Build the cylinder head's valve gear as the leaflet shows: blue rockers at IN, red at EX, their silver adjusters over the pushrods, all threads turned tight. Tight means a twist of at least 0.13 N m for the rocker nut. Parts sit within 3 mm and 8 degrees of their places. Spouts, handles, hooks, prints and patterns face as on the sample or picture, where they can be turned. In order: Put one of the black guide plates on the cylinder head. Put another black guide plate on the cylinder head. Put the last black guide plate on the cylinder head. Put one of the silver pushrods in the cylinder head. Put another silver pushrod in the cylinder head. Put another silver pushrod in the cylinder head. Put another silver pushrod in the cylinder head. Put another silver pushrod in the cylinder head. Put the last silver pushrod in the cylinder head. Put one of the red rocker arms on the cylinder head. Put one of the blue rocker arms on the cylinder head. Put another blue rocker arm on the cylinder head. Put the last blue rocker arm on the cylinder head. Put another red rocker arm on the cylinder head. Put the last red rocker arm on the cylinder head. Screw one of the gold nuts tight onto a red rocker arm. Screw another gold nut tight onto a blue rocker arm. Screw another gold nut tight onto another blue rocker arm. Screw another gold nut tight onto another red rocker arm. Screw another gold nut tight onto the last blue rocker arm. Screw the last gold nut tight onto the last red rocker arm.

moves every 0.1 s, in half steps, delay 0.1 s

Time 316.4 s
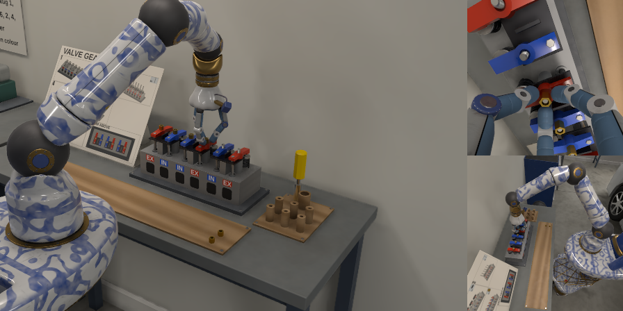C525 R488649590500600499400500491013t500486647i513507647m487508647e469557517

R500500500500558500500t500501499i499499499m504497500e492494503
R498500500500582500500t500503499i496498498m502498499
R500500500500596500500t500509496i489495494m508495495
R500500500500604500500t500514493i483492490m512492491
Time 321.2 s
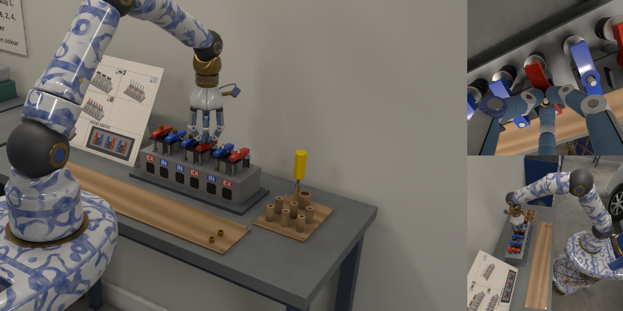C525 R488650590500600499503499400005t500490646i511503646m492508645e441549535

R502498498500510500500t501530478i460488467m529473468
R502498498500510500500
R502498498500510500500
R502498498500510500500
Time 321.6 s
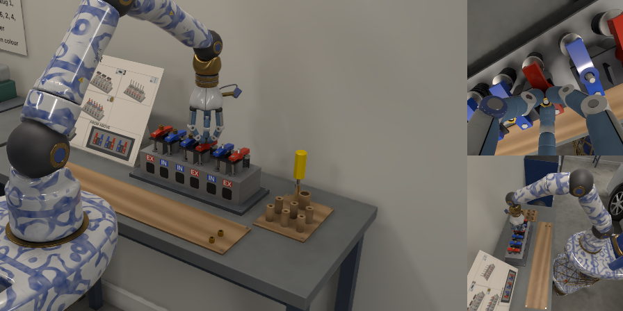C525 R488650590500600499495499400005t500490646i511503646m492508645e440549536

R502498498500510500500
R502498498500510500500t501530478i460488467m529472467
R502498498500508500500t501530478
Rt501530478m528471467
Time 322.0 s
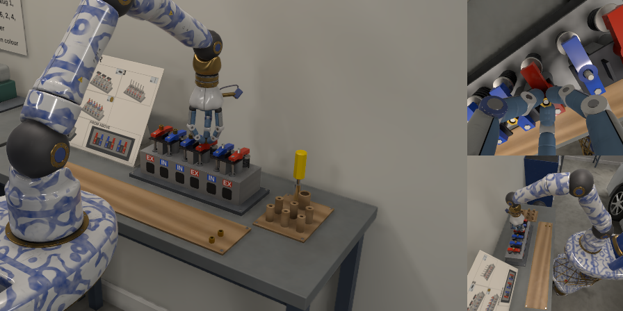C525 R488650590500600499489499401005t500490646i511504646m492508645e440549536

Rt501530478i459489467
Rt501530478
Rt501530478
Rt502530478
